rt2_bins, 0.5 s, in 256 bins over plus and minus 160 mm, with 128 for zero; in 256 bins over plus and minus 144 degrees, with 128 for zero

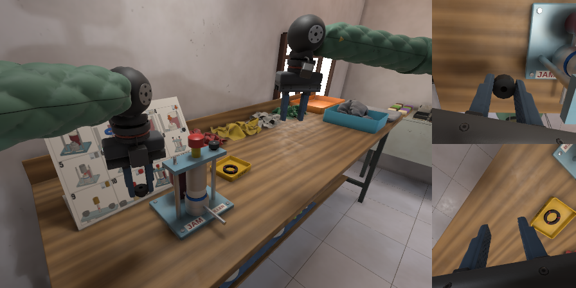R 627 -250 261, 0 0 -100, 62 79 0, 39. L 726 171 155, 0 0 -100, -21 -98 0, 28. Base. Camera 330 309 443, 68 -61 -42, -66 -75 2

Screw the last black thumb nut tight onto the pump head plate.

0 128 128 128 128 128 128 165 129 75 186 128 128 176 213 128 128 128
